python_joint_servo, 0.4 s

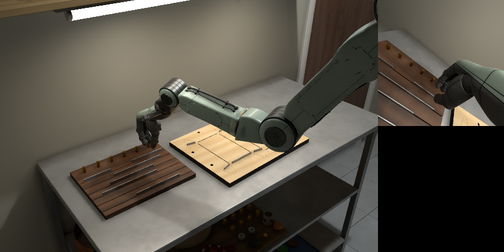R joints -23 26 73 -13 -64 20, 714 239 72, 0 -1 -100, 100 7 0, 15, tips 20 39 149, 31 74 150, 8 73 150, -13 49 80. Torso joints 737. Camera -299 771 798, 71 -49 -50, -57 -82 -1
arm.servo_j([-0.393, 0.453, 1.281, -0.221, -1.122, 0.354])
arm.gripper.move(0.015)
arm.move_thumb(0.020, 0.039, 0.149)
arm.move_index(0.031, 0.074, 0.150)
arm.move_middle(0.008, 0.073, 0.150)
arm.move_ring(-0.013, 0.049, 0.080)
torso.move(0.737)

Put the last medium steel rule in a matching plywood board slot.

arm.servo_j([-0.417, 0.466, 1.210, -0.239, -1.067, 0.394])
arm.move_thumb(0.020, 0.039, 0.148)
arm.move_middle(0.008, 0.074, 0.150)
arm.move_ring(-0.013, 0.049, 0.079)
